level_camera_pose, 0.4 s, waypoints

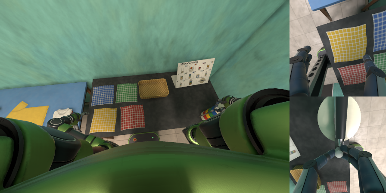R 583 737 255, 0 100 0, 10 0 -100, 9, tips 0 -13 145, 12 13 146, -12 14 146. L -497 798 153, 0 100 0, 24 0 97, 126, tips 0 75 145, 12 -74 147, -12 -74 147. Base. Camera 1027, 0 90 43, 100 0 0
R646684314500600500510500400009t500500500i500500500m500500500 L376699288500600500524500597126t500500500i500500500m500500500 B500500500

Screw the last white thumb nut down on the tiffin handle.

R645684314500600500505500400000t500512495i500491497m500491497
